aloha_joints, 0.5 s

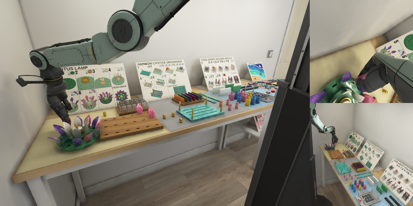R joints 0 44 41 -13 -77 28, 735 -30 72, -42 7 -90, 79 -46 -40, 0, tips 19 46 148, 23 65 151, 8 54 76, -14 51 67. Torso joints 832. Base. Camera 209 425 357, 24 -90 -36, -97 -25 -2
[0.007, 0.768, 0.715, -0.233, -1.344, 0.482, 0.00, 0.019, 0.046, 0.148, 0.023, 0.065, 0.151, 0.008, 0.054, 0.076, -0.014, 0.051, 0.067, 0.832, 0.000, 0.000, 0.000]

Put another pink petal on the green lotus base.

[0.005, 0.770, 0.701, -0.241, -1.343, 0.497, 0.00, 0.022, 0.057, 0.145, 0.024, 0.053, 0.147, 0.008, 0.054, 0.076, -0.014, 0.052, 0.067, 0.832, 0.000, 0.000, 0.000]
